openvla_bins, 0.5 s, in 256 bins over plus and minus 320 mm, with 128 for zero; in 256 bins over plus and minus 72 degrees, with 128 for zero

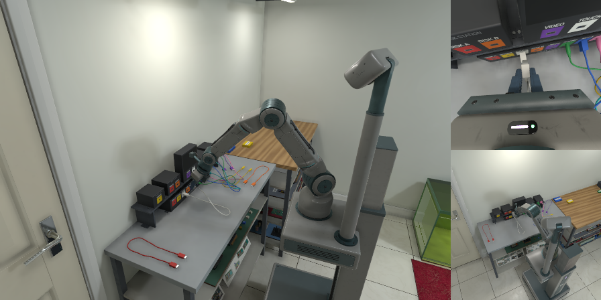R -159 178 1380, -42 68 60, 52 -36 78, 16. Base. Camera 848, 0 -91 -42

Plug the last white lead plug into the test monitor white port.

144 104 155 127 120 124 0 128 128 128
